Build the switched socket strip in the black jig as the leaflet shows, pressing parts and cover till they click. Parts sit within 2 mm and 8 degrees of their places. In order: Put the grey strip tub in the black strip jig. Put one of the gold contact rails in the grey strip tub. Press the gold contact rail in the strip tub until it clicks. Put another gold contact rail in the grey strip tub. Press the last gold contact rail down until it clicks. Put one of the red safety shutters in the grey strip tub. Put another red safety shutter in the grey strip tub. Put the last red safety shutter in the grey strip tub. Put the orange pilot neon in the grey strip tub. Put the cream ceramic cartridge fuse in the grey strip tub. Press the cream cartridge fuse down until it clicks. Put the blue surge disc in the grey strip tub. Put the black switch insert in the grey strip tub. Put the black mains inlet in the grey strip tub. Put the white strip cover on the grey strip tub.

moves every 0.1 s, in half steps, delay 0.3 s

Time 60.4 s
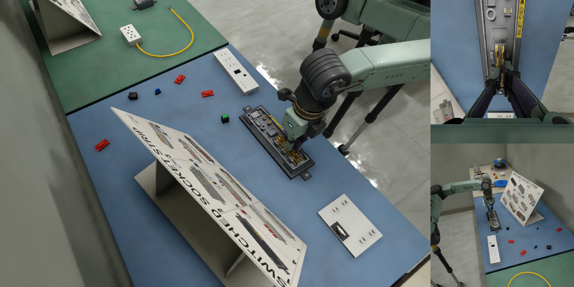C560 R543645334499600500585500552004e628593364

R500500500500498500510
R500500500500498500506
R500500500500500500500
hold
R500496500
R500492500
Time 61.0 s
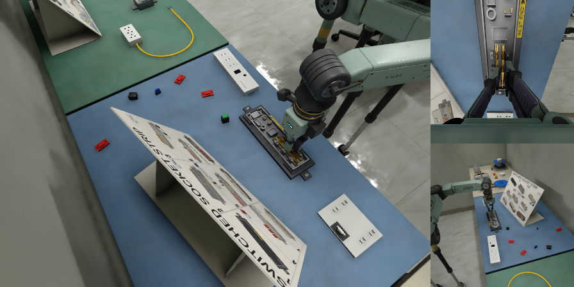C560 R543645334500600500585500553011e628593364

R502492502
R506494504
R508498506
R510500506
R508504504
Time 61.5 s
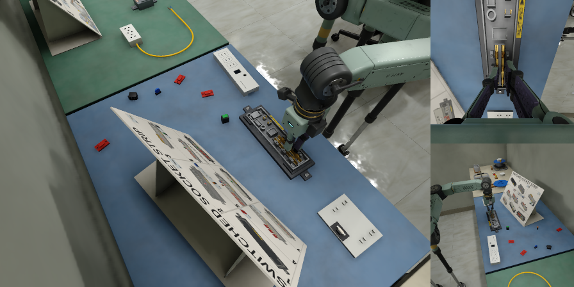C560 R543644334500600500585500553012e628593365

R504506502
R502510502
R500512500
R500512500
R500516500
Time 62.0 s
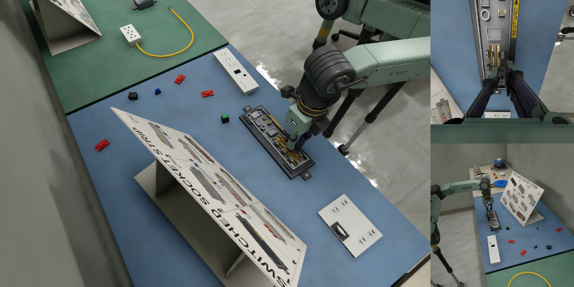C560 R545644336499600500585500553012e630593365

R500520500
R500526500
hold
R502522502
R504512502
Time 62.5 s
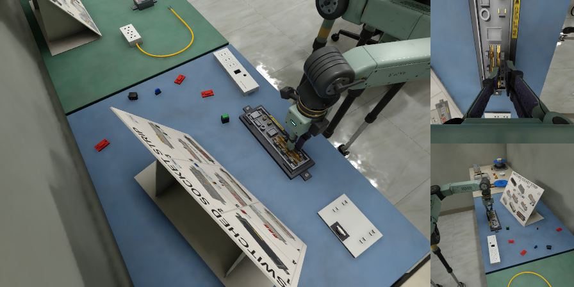C560 R545645336499600499585501553011e630594365

R504500502
R502498500
hold
hold
R500490500498498500500
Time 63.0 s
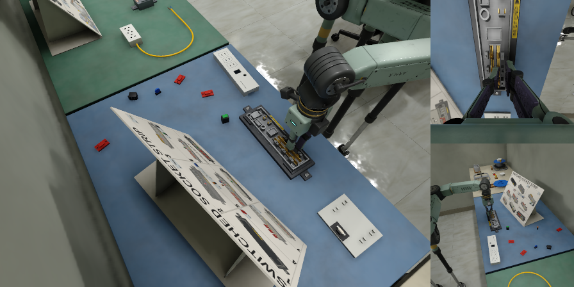C560 R545645336499600500585501553012e631594366

R500480500496494500500
R500470500490482504500
R498466498482468510512
R500470498476454517500
R500476498471444523500
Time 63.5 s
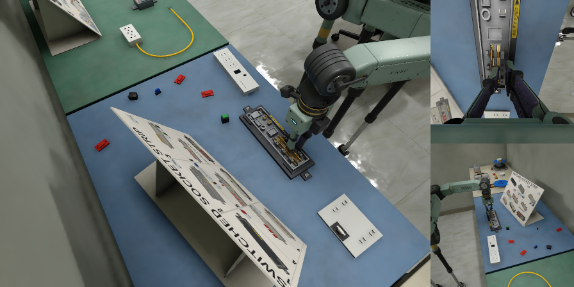C560 R545643336499600499584501554012e630592366

R500480498469440527500
R498480496471442529500
R498482496477450529500
R500486498481460528500
R500492500487474520500
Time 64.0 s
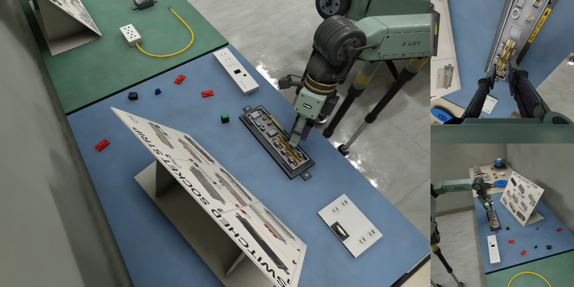C560 R545636335489596474553528580024e639587372

R500496500494486510500
hold
hold
hold
B503498504
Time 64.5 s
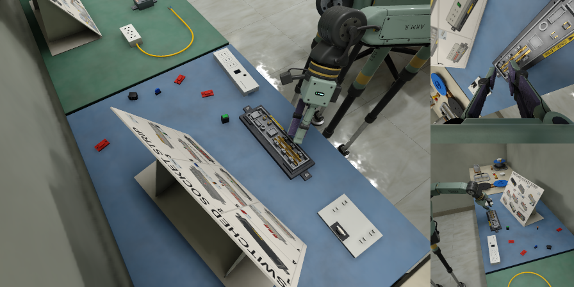C560 R545633335482588456519547586024e645586377

B514493515
B528487531
B542482545
B550478554
B552477555
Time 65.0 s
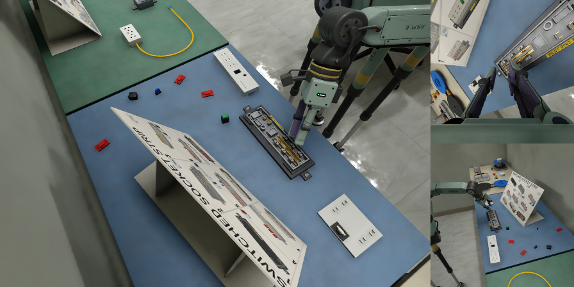C560 R545632333483588455516547587024e644586377

B550478554
B542482546
R500502498 B528488531
B514494516
hold
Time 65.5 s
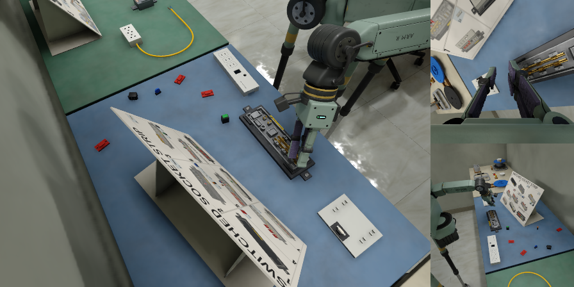C560 R543633318492588453499547588024e633586380

hold
hold
hold
hold
hold
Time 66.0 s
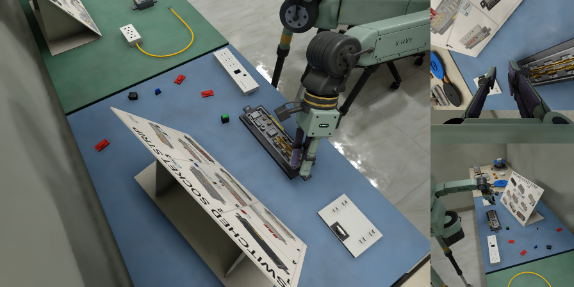C560 R544633314494588453496547588024e629586381

R496500502
R490500504
R474498511
R455496519500498502500
R431496530500496506500
R415496540502496508500
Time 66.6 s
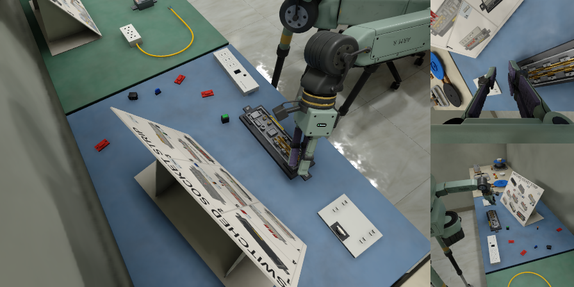C560 R542633315494588453496547588024e629586380

R405494550502492514500
R397494555503488520500
R396498557503486524500
R396498557505486528500
R400500557507484530500
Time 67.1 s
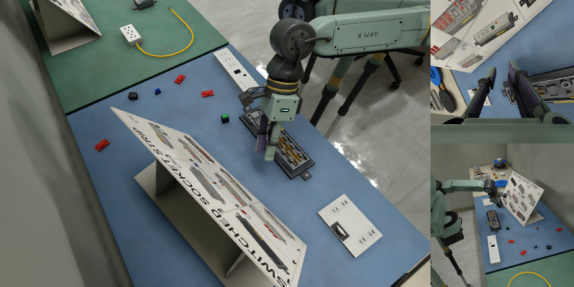C560 R522631324489588453487546588024e619582371

R398500561511480534500
R396504561513478536500
R398506559513478538500
R399508553515480538500
R395508549517480536500
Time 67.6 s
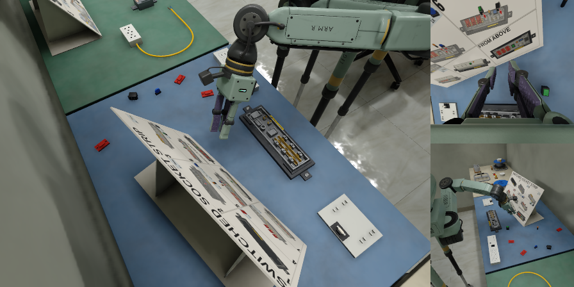C560 R494631340473586456462533587024e603580359

R389512541517480534500
R389512531517482530500
R385514519517484528500
R382514509515486526500
R382516497511490522500
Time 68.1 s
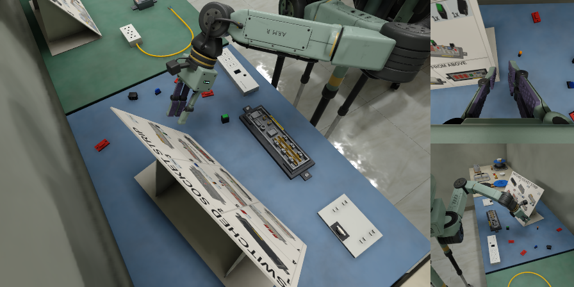C560 R467634353455580460440506580024e583584349

R382516489510492518500
R388516483508492512500
R402518481506496508500
R430526484502498506500
R460532487
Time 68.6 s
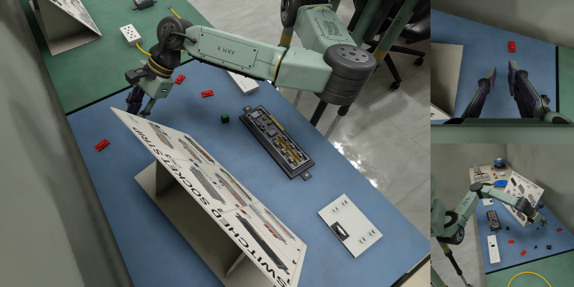C560 R436638354444575465433484572024e558593344

R484526492
R496514496
R500506498
hold
hold
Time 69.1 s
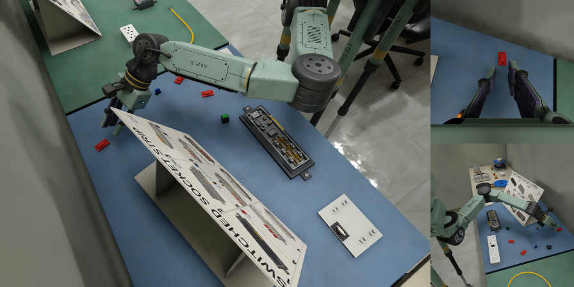C560 R423644351443574465432481571024e544599344

hold
hold
R498500498502500496500
R494500496506500490500
R484502488513500478500
R476504481519500464500
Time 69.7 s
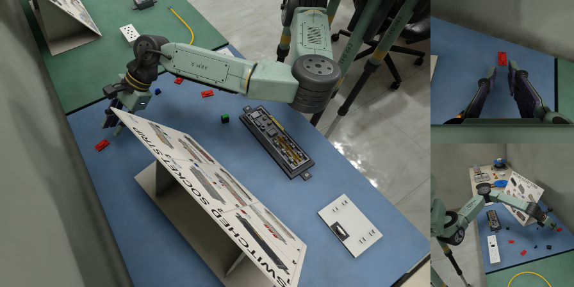C560 R423644351442574465432481571024e544599344

R469506479525500455500
R465508479527500451500
R467510479527500453500
R471516479523500459500
R478520483517500468500
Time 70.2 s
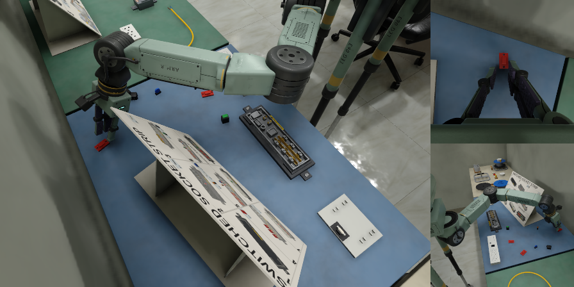C560 R417645347466592479428490569024e531596348

R486522490511500480500
R494520492504498490500
hold
R500504498498500500476
hold
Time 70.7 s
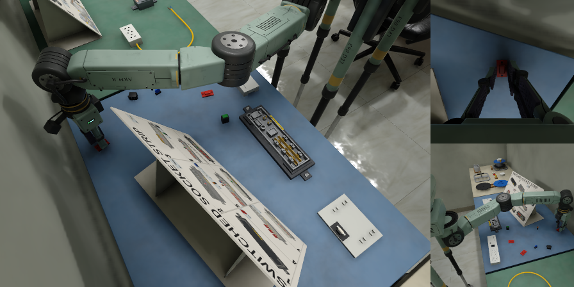C560 R411650343495600496427499568024e504598362

hold
hold
hold
hold
hold
hold
